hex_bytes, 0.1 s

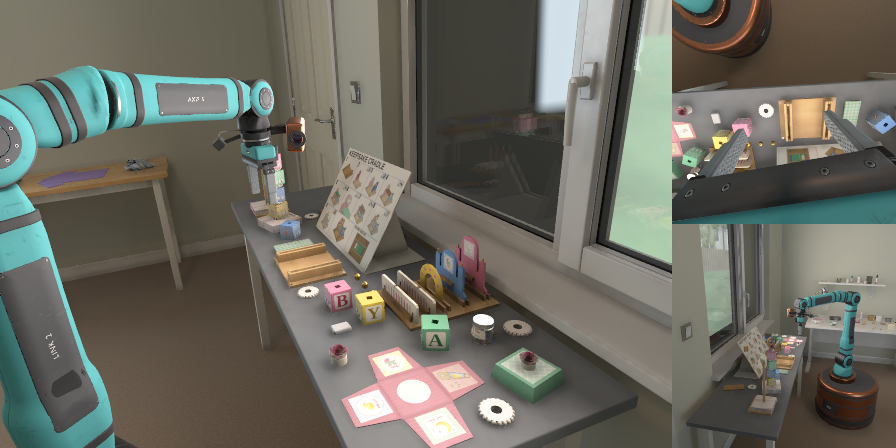R -199 292 1025, 0 100 0, -49 0 87, 106. Base. Camera 553, -3 35 94, 100 7 0

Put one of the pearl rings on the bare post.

7CF74882A7E68428BD53C800800800
